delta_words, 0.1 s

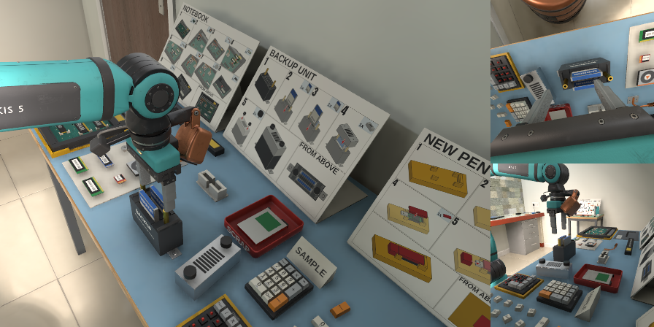R -133 497 515, 0 100 0, -65 0 76, 80. Camera 651, 5 63 78, 100 -8 0

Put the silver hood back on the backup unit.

R right 53 down 18 near 35 ccw 4
